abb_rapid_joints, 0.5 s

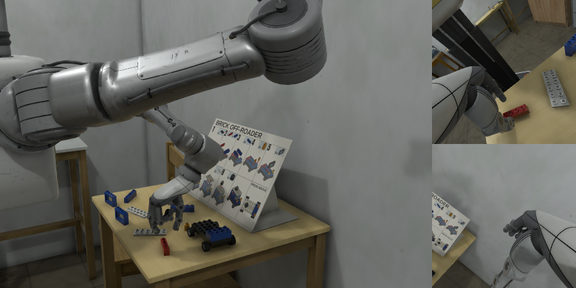R joints 90 66 -39 95 -102 103 -135, 594 -224 537, 0 0 -100, 100 0 0, 104, tips 9 -10 133, 25 112 135, 7 113 135, -11 113 131. L joints 77 25 -86 105 114 -84 -101, 417 -11 66, 0 0 -100, 98 -19 0, 21, tips 14 -25 134, 16 -76 135, 7 -47 80, -11 -44 71. Torso joints 711. Base. Camera -83 -928 566, 57 78 -25, 81 -59 0
T_ROB_R: MoveAbsJ [90.0,66.4,-39.2,95.1,-101.6,102.9,-135.4], vmax, fine, tool0;
T_ROB_R: g_MoveTo 103.7;
T_ROB_R: Set_thumb [8.8,-9.9,133.1];
T_ROB_R: Set_index [24.9,112.2,134.9];
T_ROB_R: Set_middle [6.5,112.7,135.3];
T_ROB_R: Set_ring [-11.4,113.1,131.3];
T_ROB_L: MoveAbsJ [77.5,24.6,-85.6,104.5,113.5,-83.8,-100.8], vmax, fine, tool0;
T_ROB_L: g_MoveTo 20.9;
T_ROB_L: Set_thumb [14.3,-24.7,134.0];
T_ROB_L: Set_index [16.2,-76.3,135.3];
T_ROB_L: Set_middle [7.1,-47.3,79.8];
T_ROB_L: Set_ring [-11.1,-43.6,71.3];
Set_torso [710.8];
Set_base [0.0,0.0,0.0];

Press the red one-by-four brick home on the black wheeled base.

T_ROB_L: MoveAbsJ [77.9,22.3,-88.1,104.4,111.9,-86.4,-107.2], vmax, fine, tool0;
T_ROB_L: g_MoveTo 20.7;
T_ROB_L: Set_thumb [14.7,-24.7,134.1];
T_ROB_L: Set_index [16.1,-75.9,135.3];
T_ROB_L: Set_middle [7.0,-47.1,79.3];
T_ROB_L: Set_ring [-11.1,-43.6,71.4];
Set_base [0.0,-0.1,0.0];
